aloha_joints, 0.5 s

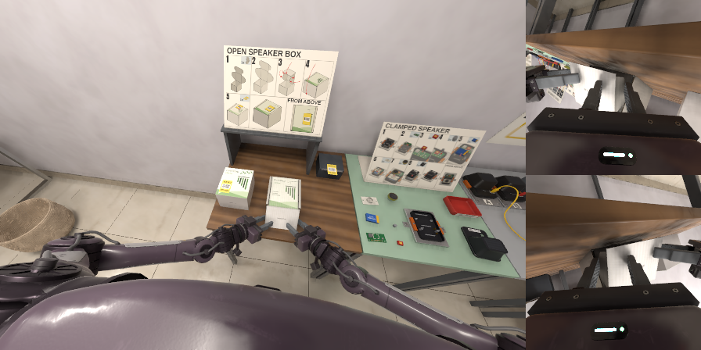R joints 10 48 -70 99 16 -6 52, 432 -70 40, 67 57 -47, -54 81 22, 46. L joints 19 47 -81 97 19 -4 58, 428 47 39, 63 -63 -44, 58 77 -27, 37. Torso joints 861. Base. Head 10 52. Camera 127 12 745, 61 10 -79, 17 -99 0
[0.327, 0.823, -1.419, 1.686, 0.328, -0.065, 1.009, 0.33, 0.166, 0.834, -1.214, 1.728, 0.274, -0.112, 0.904, 0.42, 0.861, 0.000, 0.000, 0.000, 0.166, 0.907]

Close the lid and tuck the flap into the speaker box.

[0.324, 0.826, -1.418, 1.694, 0.331, -0.080, 1.005, 0.33, 0.170, 0.838, -1.213, 1.721, 0.259, -0.092, 0.915, 0.42, 0.861, 0.000, 0.000, 0.000, 0.165, 0.907]
